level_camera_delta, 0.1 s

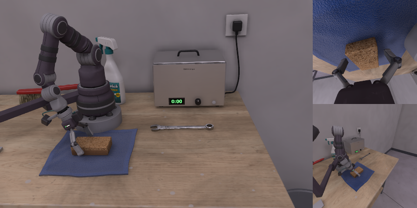R -233 474 766, 41 91 -3, 7 0 100, 91. Camera 497, -2 41 91, 100 5 0

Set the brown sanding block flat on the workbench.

R500500500500500500460
